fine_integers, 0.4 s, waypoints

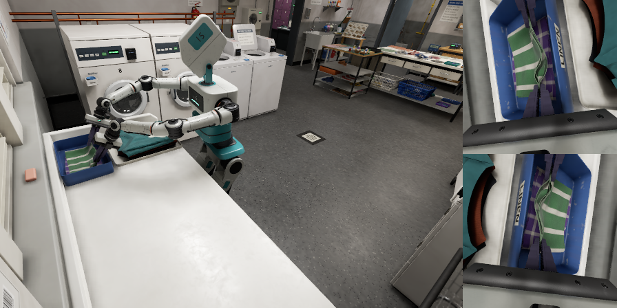R 742 -210 907, 51 28 -82, 84 6 54, 5. L 730 -28 907, 55 -21 -81, -84 -6 -55, 5. Base. Camera 693 1250 1731, -45 -69 -57, -85 52 6
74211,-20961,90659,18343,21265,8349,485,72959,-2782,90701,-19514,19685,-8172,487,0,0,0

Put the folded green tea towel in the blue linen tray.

74075,-21023,90698,18430,21141,8450,2185,72921,-2650,90825,-19629,19629,-8047,2187,-21,2,-2
